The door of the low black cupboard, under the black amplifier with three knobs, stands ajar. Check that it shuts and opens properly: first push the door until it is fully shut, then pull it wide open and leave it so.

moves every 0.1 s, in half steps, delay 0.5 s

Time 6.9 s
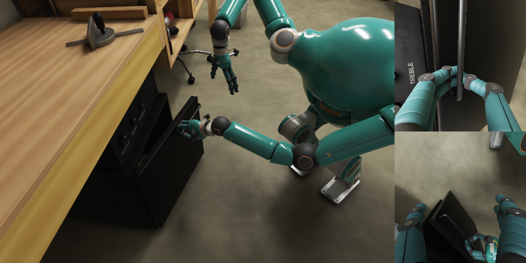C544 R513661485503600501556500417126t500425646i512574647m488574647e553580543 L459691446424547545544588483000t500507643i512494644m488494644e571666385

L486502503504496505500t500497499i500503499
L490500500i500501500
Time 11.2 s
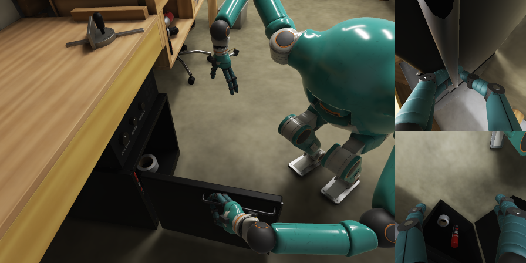C544 R513661485503600501556500417126t500425646i512574647m488574647e553580542 L495693356451549572478573436013t500515645i512490645m488481648e597664322

Lm500509497
Li500497501m500511497
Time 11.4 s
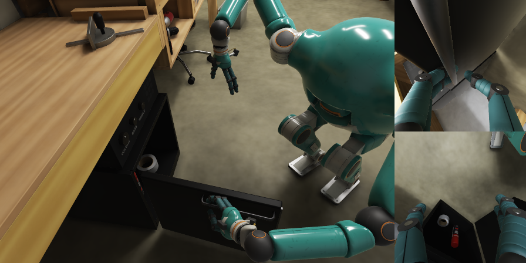C544 R513661485503600501556500417126t500425646i512574647m488574647e553580543 L494693354452548573476574437020t500518645i512483646m488478648e596664323

Li500498501m500512497
Li500499502m500513497
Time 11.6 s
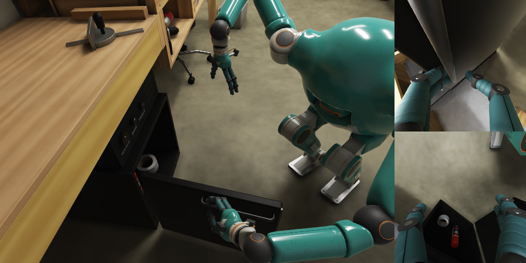C544 R513661485503600501556500417126t500425646i512574647m488574647e553580543 L494693354451548573476574437022t500517646i512480647m488477648e596664323

Lm500514496
Li500500501m500515496
Lm500515495
Lm500516495
L499502497t500506500i500492500m500509496
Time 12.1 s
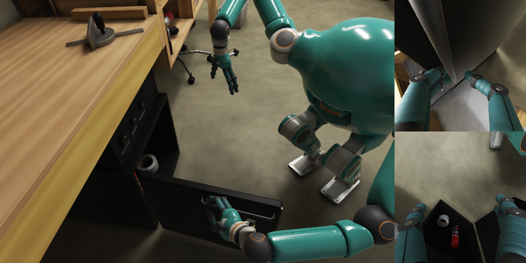C544 R513661485503600501555500417126t500425646i512574647m488574647e553580543 L494692354452547573476574437019t500517645i512482648m488479648e596664323

L497494493i500491500
L499484487t500508500i500487500m500506496
L503476485t500509500i500482500m500501497
L507470478t500506500i500489499m500497498
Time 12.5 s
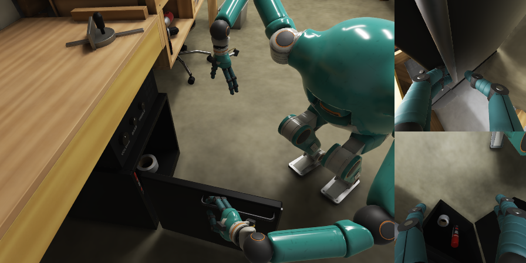C544 R513661485503600501555500417126t500425646i512574647m488574647e553580543 L494692354452547574476574437017t500517645i512484647m488480647e596664323

L513462470t500508500m500485502
L516452462t500506500i500499500m500485503
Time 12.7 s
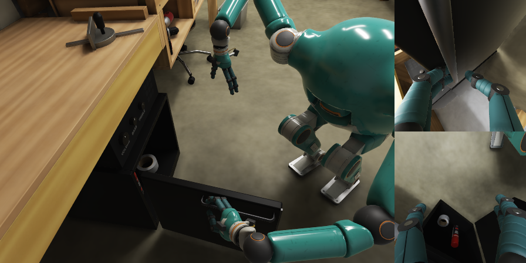C544 R513661485503600501555500417126t500425646i512574647m488574647e553580543 L494692354452548573477574437022t500520645i512483646m488480647e595663323

L517444461t500513500i500492500m500479503
L522434464t500507500i500496500m500489501e516466470
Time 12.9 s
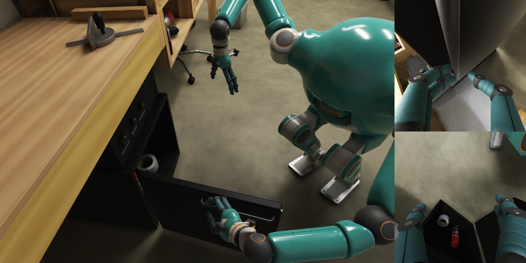C544 R513661485503600501556500417126t500425646i512574647m488574647e553580543 L494689352451548573477574436028t500525645i512473647m488485644e596662321

L531428473t500513500i500488500m500485500e525468466
L540426481t500517500i500483500m500482500e534474468
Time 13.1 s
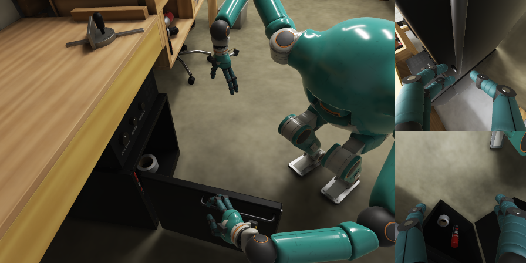C544 R513661485503600501556500417126t500425646i512574647m488574647e553580543 L495685349451548573477574436037t500529645i512468646m488481644e597660319

L550428491t500524500i500476500m500475500e544478467
L557432498t500527500i500473500m500475500
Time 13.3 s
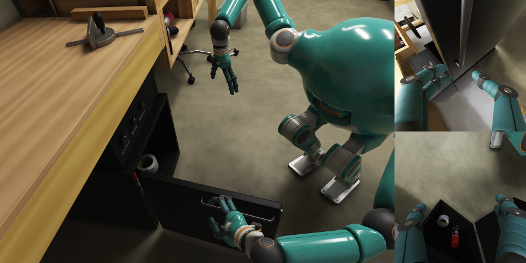C544 R513661485503600501556500417126t500425646i512574647m488574647e553580543 L497679344451548573477573436048t500534645i512466646m488470646e598658317

L560438507t500522500i500477500m500477500
L563442514t500514499m500485499
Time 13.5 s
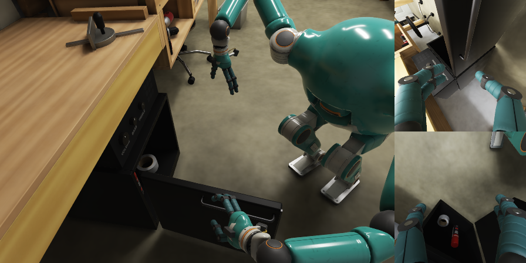C544 R513661485503600501556500417126t500425646i512574647m488574647e553580543 L500671341451548573477573436060t500539646i512462646m488462647e601654313

L561450517t500507499
L552460516
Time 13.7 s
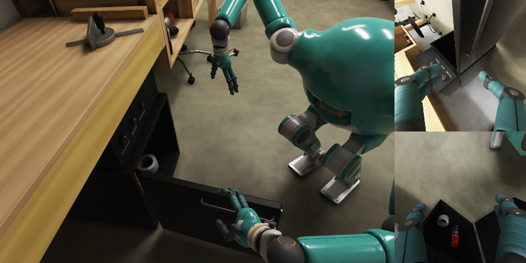C544 R513661485503600501556500417126t500425646i512574647m488574647e553580543 L506663340451548573477573436086t500552646i512449647m488449647e606652309

L540470515t500501500
L527484511
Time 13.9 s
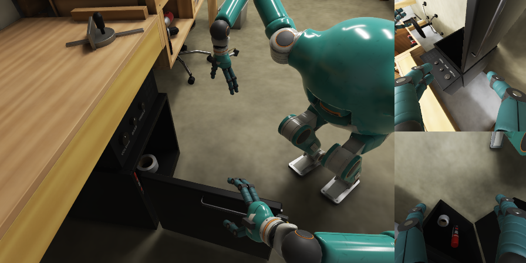C544 R513661485503600501556500417126t500425646i512574647m488574647e553580543 L512656340451548573477573436119t500569646i512432647m488433647e612650306

L511492505
hold
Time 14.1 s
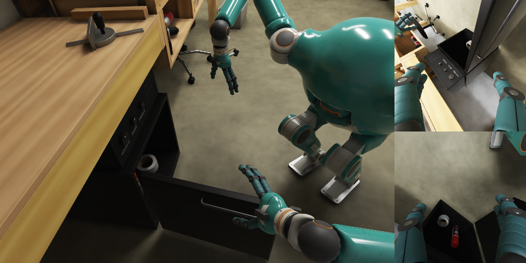C544 R513661485503600501556500417126t500425646i512574647m488574647e553580543 L521649343451548572477573436126t500575645i512426647m488426647e617648304

hold
hold
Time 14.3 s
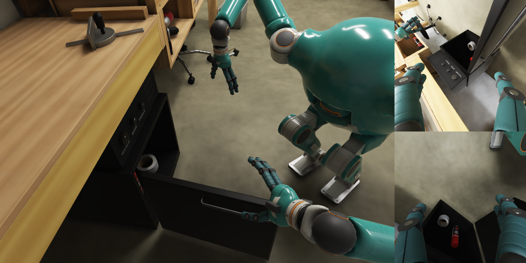C544 R513661485503600501556500417126t500425646i512574647m488574647e553580543 L525646344451548573477573436126t500575645i512426647m488426646e621647302

hold
hold
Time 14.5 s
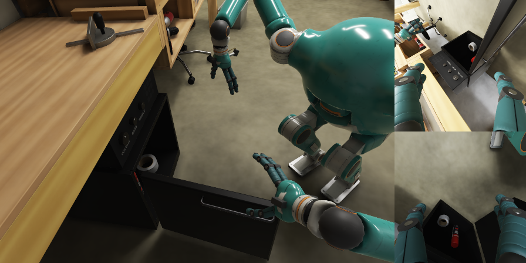C544 R513661485503600501556500417126t500425646i512574647m488574647e553580543 L526646345451548573477573436126t500575645i512426647m488426646e622647302

hold
hold
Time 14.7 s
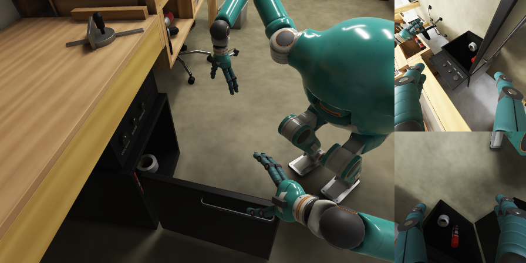C544 R513661485503600501556500417126t500425646i512574647m488574647e553580543 L525646345451548573477573436126t500575645i512426647m488426646e622647302

hold
hold
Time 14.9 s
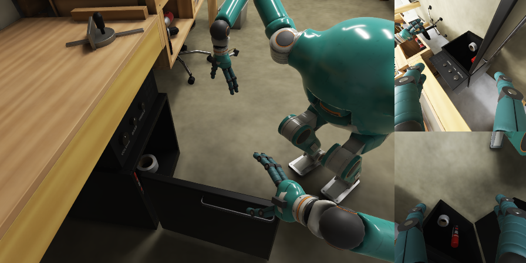C544 R513661485503600501556500417126t500425646i512574647m488574647e553580543 L525646345451548573477573436126t500575645i512426647m488426646e622647302

hold
hold
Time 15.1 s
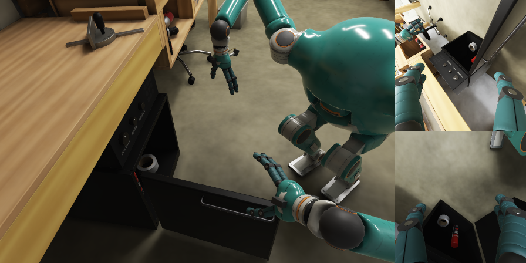C544 R513661485503600501556500417126t500425646i512574647m488574647e553580543 L525646345451548573477573436126t500575645i512426647m488426646e622647302

hold
hold
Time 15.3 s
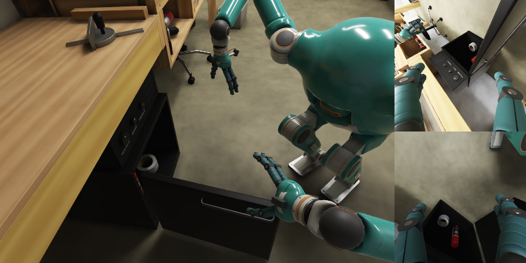C544 R513661485503600501556500417126t500425646i512574647m488574647e553580543 L525646345451548573477573436126t500575645i512426647m488426646e622647302

done
